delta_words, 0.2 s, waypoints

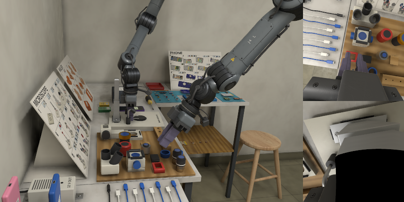R -81 481 1218, 0 100 0, -14 0 99, 11. L 60 398 808, -56 82 -11, -19 0 98, 17. Base. Camera 515, 2 31 95, 100 -5 0

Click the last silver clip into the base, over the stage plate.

R right 0 open 15 L right 0 B500500500
